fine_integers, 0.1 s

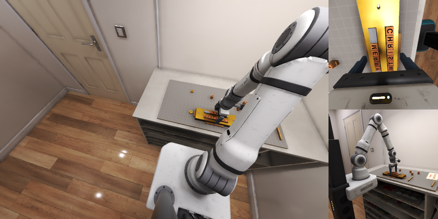R 444 -88 912, 1 0 -100, -100 -1 -1, 98. Base. Camera -9 168 1574, 52 14 -84, 26 -97 0
44423,-8815,91151,-22281,22043,-145,9769,0,0,0

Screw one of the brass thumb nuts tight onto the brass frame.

44421,-8269,92503,-23157,21123,-127,9769,1,-1,0
